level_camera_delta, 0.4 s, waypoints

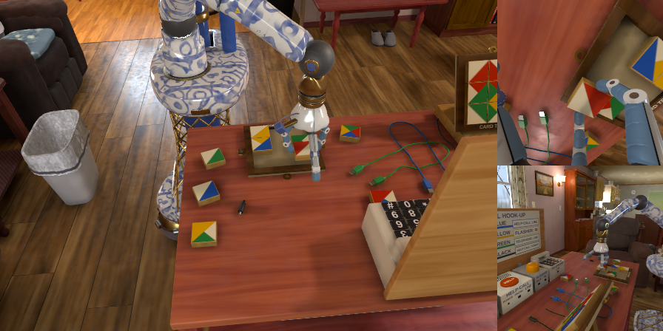R 123 586 656, -1 100 0, -8 0 100, 109, tips 0 -112 126, 34 17 148, -33 17 148. Base. Camera 1426, -3 69 72, 100 4 0

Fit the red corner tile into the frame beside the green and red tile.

R504503506501501500485t500501500i493498499m508499499 B500500500
